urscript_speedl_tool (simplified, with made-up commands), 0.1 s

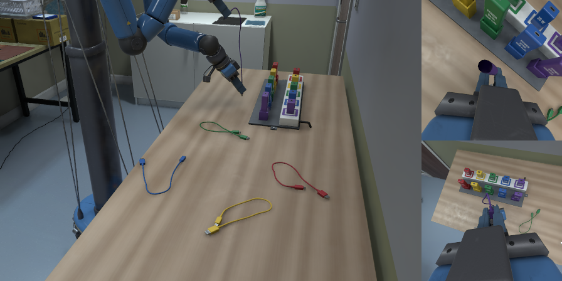R 56 259 1452, 63 77 12, 19 0 -98, 12. L 123 556 1465, 58 81 11, 26 -6 -96, 16. Base. Camera 1478, 0 48 88, 100 0 0

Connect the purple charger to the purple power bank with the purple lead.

right: speedl(in_tool([-0.021, 0.105, 0.031, -0.11, 0.22, 0.06]), a=5)
right: rq_move(255)
left: speedl(in_tool([0.068, -0.017, -0.036, -0.11, -0.01, 0.12]), a=5)
left: rq_move(255)
set_base([0.000, 0.000, 0.00])
